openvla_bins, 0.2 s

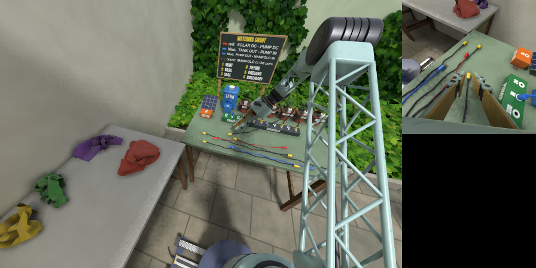R 275 -60 1006, -66 59 47, -15 -72 68, 26. Base. Camera 782, 0 -69 -73

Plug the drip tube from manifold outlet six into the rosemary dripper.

119 141 140 124 110 147 37 128 128 128
